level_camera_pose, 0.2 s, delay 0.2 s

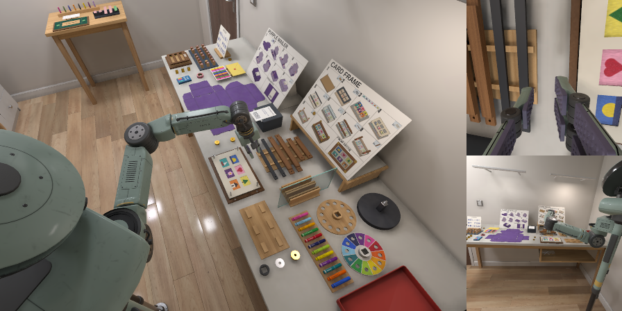R 57 832 706, 24 97 9, -91 25 -33, 24. Base. Camera 920, -3 77 63, 100 4 0
R514708426524597509409525467024 B500500500

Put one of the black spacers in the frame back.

R527711429502600501406502466024
